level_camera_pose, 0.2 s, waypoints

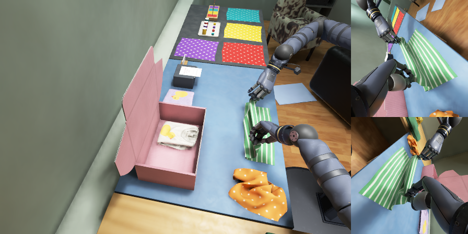R 372 695 769, -41 90 12, -27 0 -96, 0, tips 13 52 119, 21 56 126, 4 58 127, -12 50 122, -28 51 109. L 319 697 507, -43 90 5, -14 0 -99, 0, tips 16 -54 121, 23 -63 125, 5 -39 121, -12 -50 122, -27 -52 109. Base. Camera 1588, 0 73 68, 100 1 0
R593674442459590512473500404000t500500500i500500500m500500500r500500500l500500500 L580674377457590505486500401000t500500500i500500500m500500500r500500500l500500500 B500500500

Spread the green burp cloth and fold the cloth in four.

R597677441454588513473500404000t506522486i498479490m501485493r500501500 L584677376453588506486500401000t504474483i498520492m500503498r500499500
